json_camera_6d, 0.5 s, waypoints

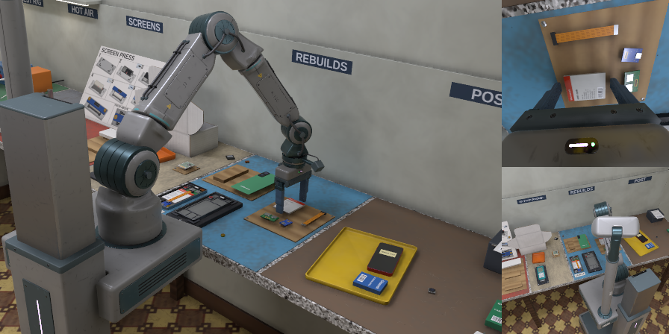R 116 103 1626, -3 92 40, -68 27 -68, 95. Base. Camera 771, 3 -91 -40
{"arm": {"position": [0.116, 0.103, 1.626], "rotation": [0.735, 0.288, -0.613, -0.677, 0.273, -0.683], "gripper": 0.095}, "base": [0.000, 0.000, 0.000]}

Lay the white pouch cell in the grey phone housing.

{"arm": {"position": [0.114, 0.088, 1.619], "rotation": [0.735, 0.288, -0.613, -0.677, 0.273, -0.683], "gripper": 0.074}, "base": [0.000, 0.000, 0.000]}
